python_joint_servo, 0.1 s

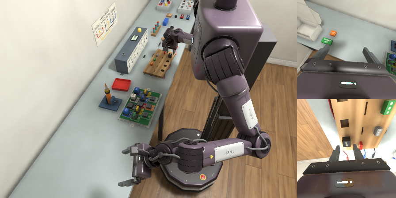R joints -23 6 45 95 -12 -74 81, 203 -570 68, -11 -30 -95, 94 -34 0, 42. L joints -34 25 53 126 -65 -26 -121, 397 455 322, 75 2 -66, 4 -100 1, 110. Torso joints 919. Base. Camera 269 721 1051, 6 -63 -77, -100 -6 -3
right.servo_j([-0.405, 0.103, 0.780, 1.650, -0.202, -1.300, 1.419])
right.gripper.move(0.042)
left.servo_j([-0.589, 0.442, 0.917, 2.201, -1.126, -0.460, -2.105])
left.gripper.move(0.110)
torso.move(0.919)
base.move(0.000, 0.000, 0.000)

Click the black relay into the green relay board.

right.servo_j([-0.408, 0.122, 0.768, 1.617, -0.236, -1.276, 1.463])
